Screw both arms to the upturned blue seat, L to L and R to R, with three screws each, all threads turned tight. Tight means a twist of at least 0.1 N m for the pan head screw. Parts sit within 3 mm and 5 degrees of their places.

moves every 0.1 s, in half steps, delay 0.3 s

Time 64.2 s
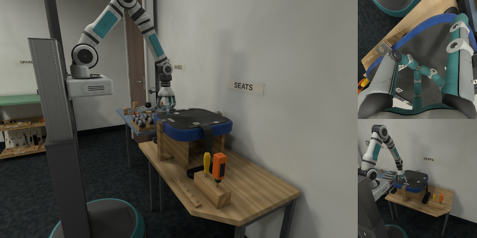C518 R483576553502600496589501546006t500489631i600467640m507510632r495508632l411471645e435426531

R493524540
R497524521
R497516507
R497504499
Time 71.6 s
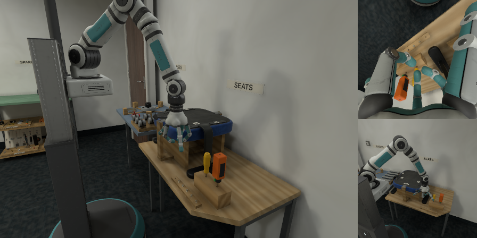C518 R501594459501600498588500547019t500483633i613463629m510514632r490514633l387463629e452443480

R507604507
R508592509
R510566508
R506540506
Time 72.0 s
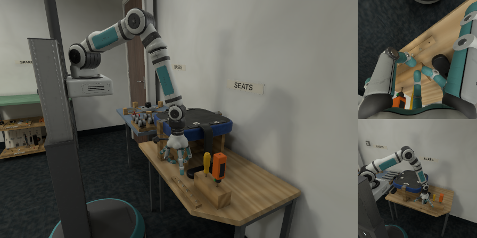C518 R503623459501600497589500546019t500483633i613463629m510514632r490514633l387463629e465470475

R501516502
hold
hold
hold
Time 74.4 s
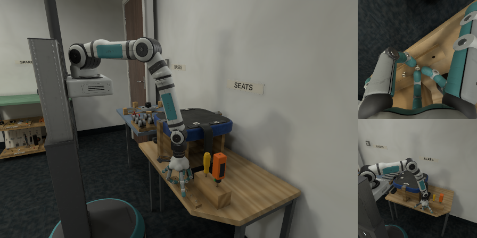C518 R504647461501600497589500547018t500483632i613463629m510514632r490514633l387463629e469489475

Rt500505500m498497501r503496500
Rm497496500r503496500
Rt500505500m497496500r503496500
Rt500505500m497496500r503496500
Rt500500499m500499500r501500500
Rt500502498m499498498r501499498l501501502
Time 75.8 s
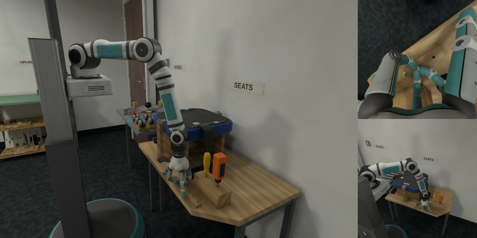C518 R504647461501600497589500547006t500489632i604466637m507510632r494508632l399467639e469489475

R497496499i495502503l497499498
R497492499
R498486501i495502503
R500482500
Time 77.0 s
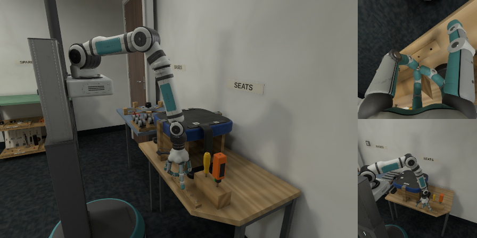C518 R503634460502600497589500547006t500489632i592470644m507510632r494508632l402469642e467476475

R497362502
R499364506500500500500
R500378522
R500402543
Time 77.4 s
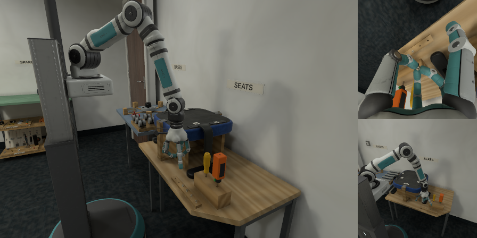C518 R501606460502600497588500547006t500489632i589471645m507510632r494508632l402469642e458452478

R501432571
R502458599
R504478619
R503492632
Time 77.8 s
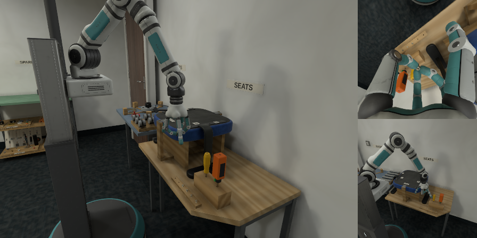C518 R502581464502600497589499547006t500489632i589471645m507510632r494508632l402469642e446434485

R503500636
R501502638
R503500636
R503500636
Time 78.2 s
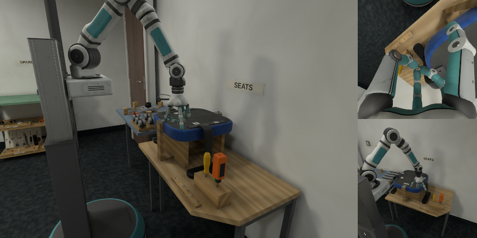C518 R503575492502600496589500547006t500489632i589471645m507510632r494508632l402469642e444429502

R503500636
R503500636
R506500637
R505500635
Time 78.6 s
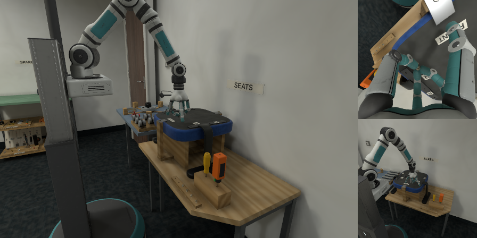C518 R504575522502600496589500546006t500489632i589471645m507510632r494508632l402469642e444430517

R505500635
R505500635
R504500634
R504502631
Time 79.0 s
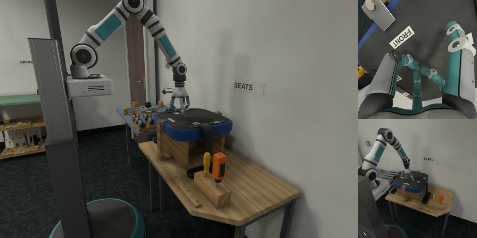C518 R505575548502600496589500547006t500489632i589471645m507510632r494508632l402469642e444433528

R503506615
R503514589
R501520557
R501524531
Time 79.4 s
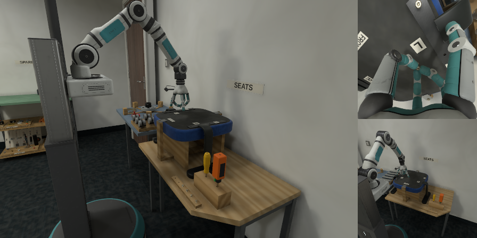C518 R507576577502600496589500547006t500489632i589471645m507510632r494508632l402469642e445440542

R499520513
hold
R499500498
hold
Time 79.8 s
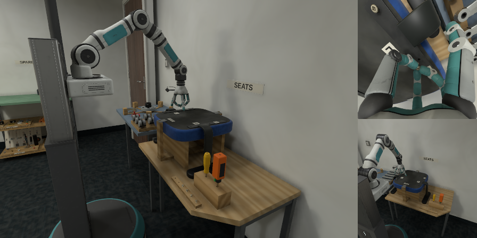C518 R507580591502600496589500547006t500489632i589471645m507510632r494508632l402469642e446448550

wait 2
R499498496
R501498494
R501498494
hold
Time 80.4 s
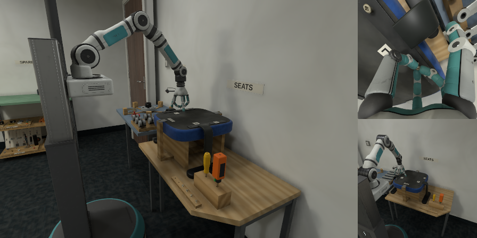C518 R507582592502600497588500547006t500489632i589471645m507510632r494508632l402469642e446449550

R499498496
hold
hold
R499502498
R498506497
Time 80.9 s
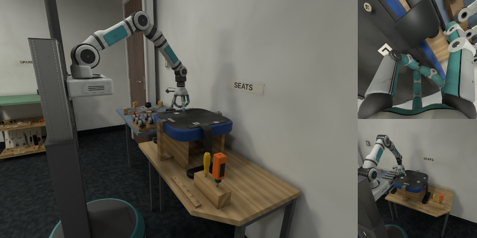C518 R507582592502600497588500547006t500489632i589471645m507510632r494508632l402469642e446449550

R498506497
R501506497
R501504497
R501504497
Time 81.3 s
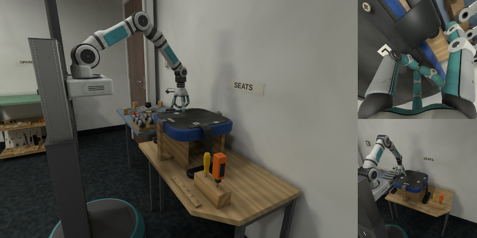C518 R507583592502600497588500547006t500489632i589471645m507510632r494508632l402469642e447449550

R501502497t500504498m497495496r502498498
hold
hold
hold
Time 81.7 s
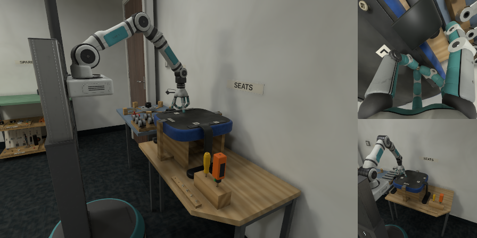C518 R508584592502600497588500547006t500489632i589471645m507510632r494508632l402469642e447450550

R496500498
R494502499
R497504499
R501504497
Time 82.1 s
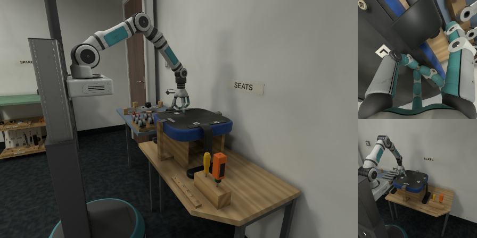C518 R508584592502600497588500547006t500489632i589471645m507509632r494508632l402469642e447450550

R501502497
R498502497
hold
hold
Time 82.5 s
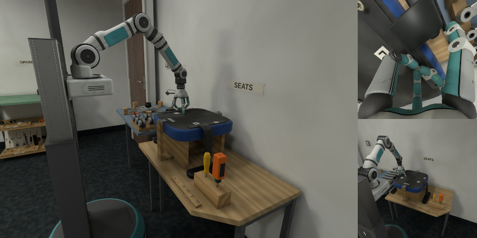C518 R507586592502600497588500547006t500489632i589471645m507509632r494508632l402469642e448451551

hold
Rt500502498m498498498r501499499l499499499
Rt500500499m500499500r500499500l499500500
Rt500499500m500501500r500501500
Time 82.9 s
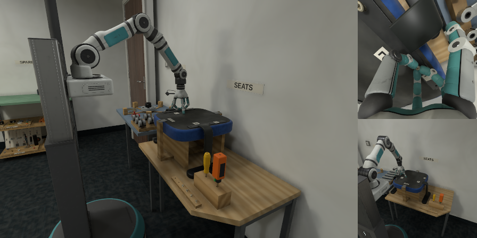C518 R507586592502600497588500547006t500489632i589471645m507509632r494508632l402469642e448451551

Rm501501500r500501500
Rt500499500r499501500
R501498497t500498500i502500499m501501500r499502500
Rt500495500m502503500r497504500
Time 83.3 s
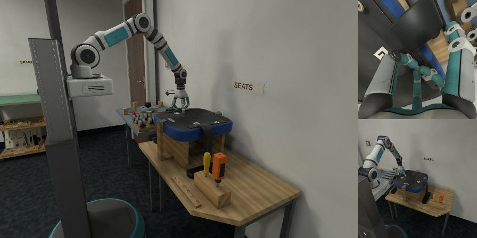C518 R507586592502600497588500547009t500487633i589471645m508510632r493509633l403469642e448451551

Ri504499498l498499499
Rt500498500i513496493l492497494
Ri516495490l491497493
Ri515495490l493497494
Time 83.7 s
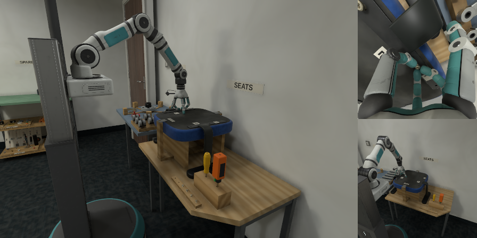C518 R507586592502600497588500547016t500483633i591471644m510513632r491512632l401468641e448451551

Ri511496492r500501500l492497493
hold
Ri503499497
Ri503499497l498499498
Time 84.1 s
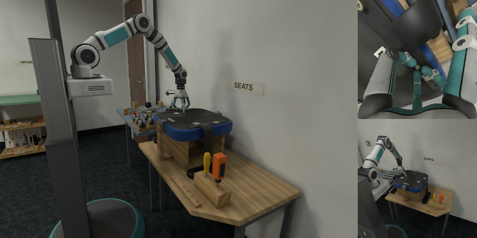C518 R507586592502600497588500547018t500483633i608465634m510514632r490513633l393465634e448451551

R499490498
R499476498
R499462491
R499454479
R499460455
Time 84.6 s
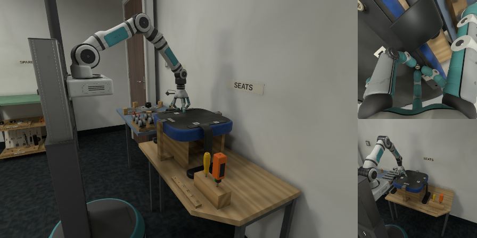C518 R507585592502600497588500547018t500483633i611464631m510514632r490514633l388463630e447451551

R498478427
R499492400
R501496377
R500496364
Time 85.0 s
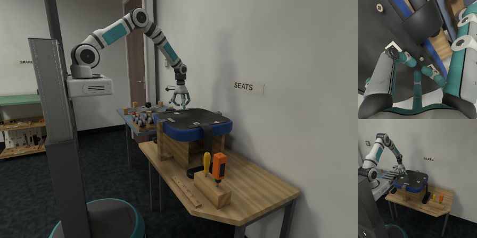C518 R507577585502600497588500547018t500483633i611464631m510514632r490514633l387463629e445442545

R497496361
R497498361
R500498361
R500498361
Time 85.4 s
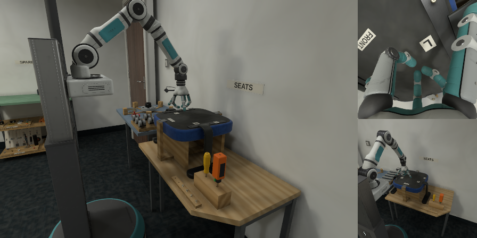C518 R507576559502600497588499547018t500483633i611464631m510514632r490514633l387463629e445435531

R499496362
R499496362
R499496362
R499498362
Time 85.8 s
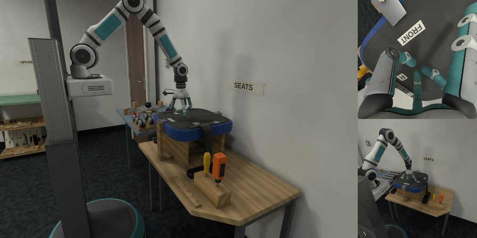C518 R507576534502600498588499547018t500483633i611464631m510514632r490514633l387463629e446432520

R499498362498500501500
R499496362
R500496364
R500500364500500500500
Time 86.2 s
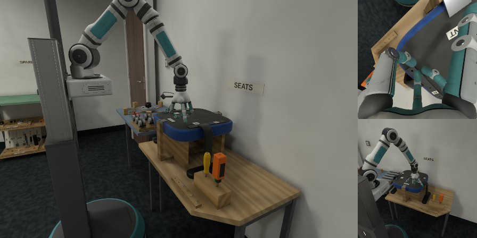C518 R506576501502600498588499547018t500483633i611464631m510514632r490514633l387463629e446431502

R498504365
R500516379
R499534403
R497562430
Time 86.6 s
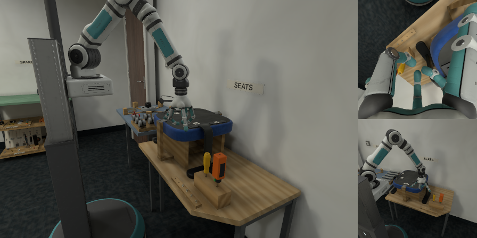C518 R506576471501600499588500547018t500483633i611464631m510514632r490514633l387463629e445433487

R499590455
R499614477
R500628493
R501630502
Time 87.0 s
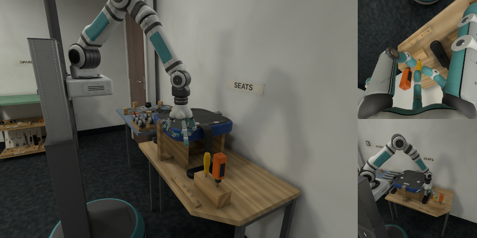C518 R506583453501600499588500547018t500483633i611464631m510514632r490514633l387463629e449440478

R502624506
R505614508
R508604509
R510582508
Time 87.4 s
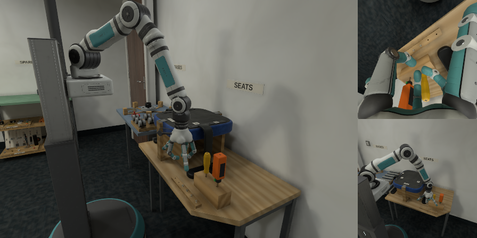C518 R507613450501600498588500547018t500483633i611464631m510514632r490514633l387463629e461465471

R507554507
R505528504
R500510500
hold
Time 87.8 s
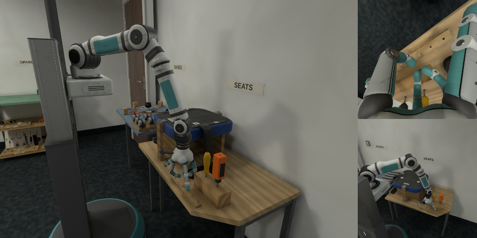C518 R509634451501600498588500547018t500483633i611464631m510514632r490514633l387463629e466481471

hold
hold
hold
R497498502
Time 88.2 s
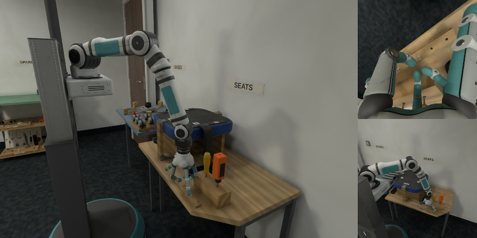C518 R509636451501600498588500547018t500483633i611464631m510514632r490514633l387463629e466483471

R496498505
hold
hold
R498496501
hold
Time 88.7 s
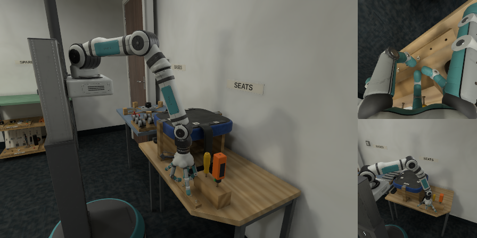C518 R509637452501600498588500547018t500483633i611464631m510514632r490514633l387463629e466483471

R498498501
R498506501
R497516499
R497528499
R497536499
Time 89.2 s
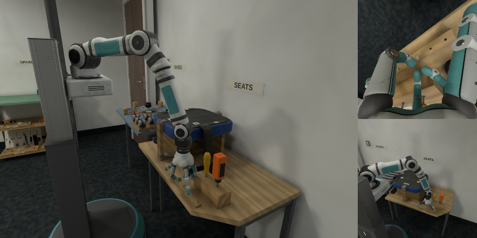C518 R509637452501600498588500547018t500483633i611464631m510514632r490514633l387463629e466483471

R498532501
R497522502
R498514501
R497512499
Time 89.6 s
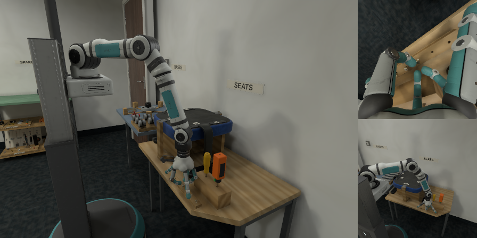C518 R509642452501600498588500547018t500483633i611464631m510514632r490514633l387463629e467488471

hold
hold
Rt500501500m499499500r501498500
Rt500505500m497497500r502496500
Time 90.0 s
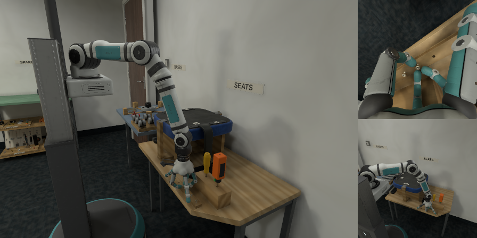C518 R509647452501600498588500547018t500483632i611464631m510514632r490514633l387463629e467492471

Rr503496500
Rt500505500m497497500r503496500
Rt500505500m498496500r503496500
Rt500499500m501500500r503496500
Rt500501499m500499499r500499499
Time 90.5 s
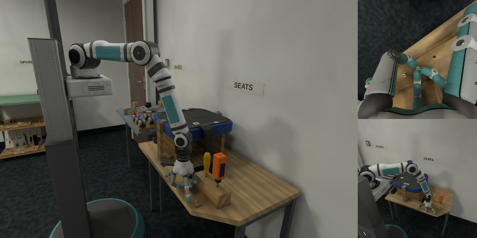C518 R509647452501600498588500547010t500488632i611464631m508511632r492511633l387463629e467492471

Rt500503498i500500499m498498498r501498498l501501501
Rt500506496i497501502m497496497r502498497l505502504
Ri494502505m496496497r503497497l506502505
Rt500503498i495502504m498497498r502498498l506502505
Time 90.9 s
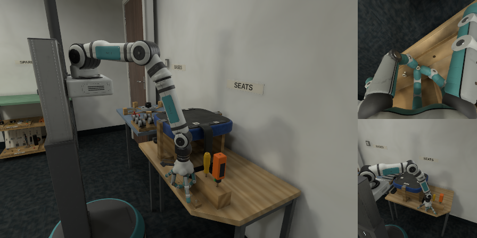C518 R509647452501600498588500547008t500488633i611464631m508511632r494508633l387463629e467492471

Ri497501503l506502505
Ri499500501r501498499l506502505
Rl506502504
Ri499500500l506502504
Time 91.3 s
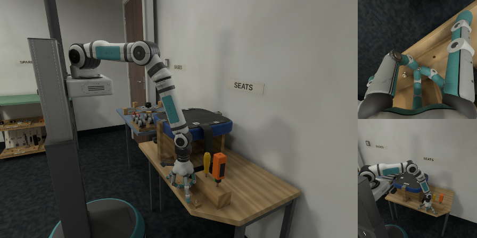C518 R509647452501600498588500547006t500490632i602467639m507511632r494508632l394466635e467492471

Rl506502504
R498494501i499500501l506502504
R498488501i495501503
R498484501
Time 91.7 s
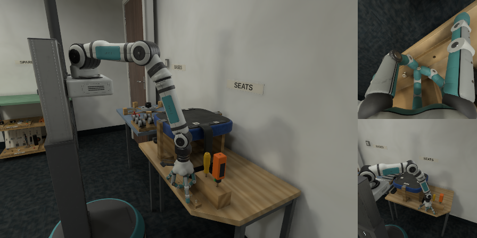C518 R509647452501600498588500547006t500489632i600467640m507511632r494508632l401468640e467492471

R499480498i498501501l501500500
R499472498i498501501
R496462501
R492440498i497501501m498496498r501499499l502501501
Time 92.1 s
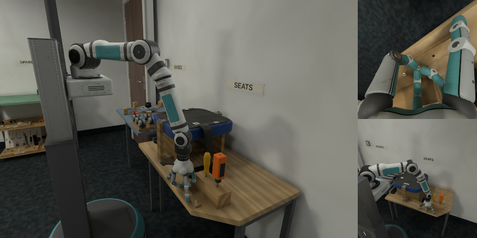C518 R509645452501600498588500547006t500489632i596468642m507511632r494508632l406470643e467490471

R488418496
R487392494497500499500i497501501m498496497l503501501
R485374495t500504497i497501502m498495496r501498498
R489366498m497495496
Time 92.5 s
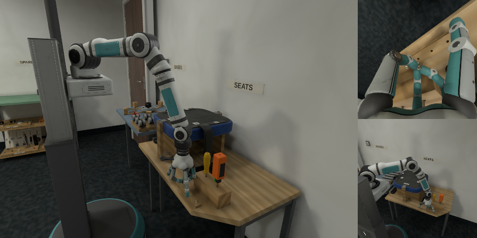C518 R508635451501600498588500547006t500489632i594469643m507511633r494508632l407470644e465478471

R494364499t500505496i498501501l501500500
R498364501
R500368507i499501500
R502386525t500504497
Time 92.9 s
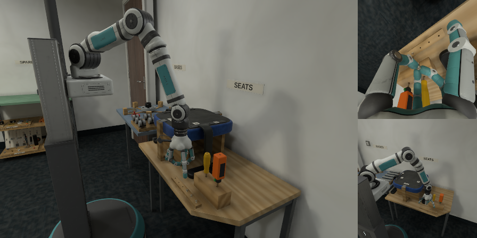C518 R506608450502600496588500547006t500490632i591470645m507510632r495508632l410471644e457454474

R503408546
R508436571
R512458595
R515478614m498495497r501499499l500500501
